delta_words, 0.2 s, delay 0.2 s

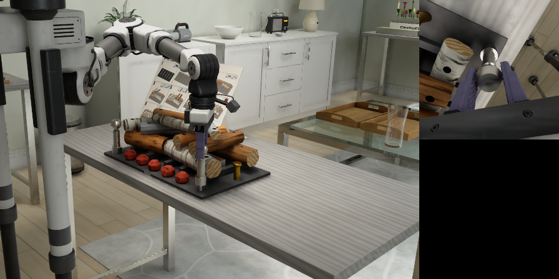R -11 441 1291, 0 100 0, -15 0 -99, 33. Base. Camera 565, 1 30 95, 100 -2 0

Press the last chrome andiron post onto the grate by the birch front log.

R left 1 down 9 tipaway 0 close 33 B500500500
